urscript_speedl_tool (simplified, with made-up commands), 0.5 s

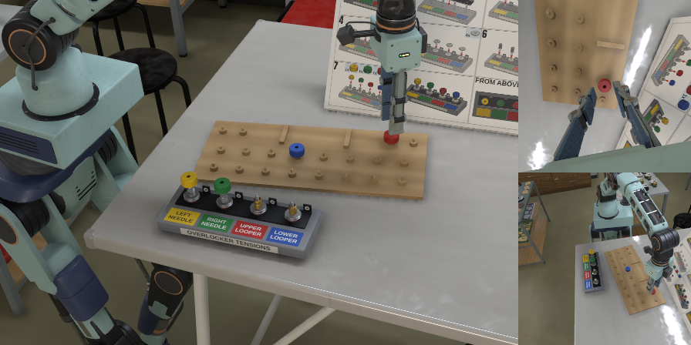R 173 800 1117, 0 100 0, -18 0 98, 35. Base. Camera 870, -5 63 77, 100 8 0

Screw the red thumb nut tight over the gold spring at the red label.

speedl(in_tool([-0.001, 0.001, 0.040, 0.00, 0.00, 0.00]), a=5)
rq_move(190)
set_base([0.000, 0.000, 0.000])
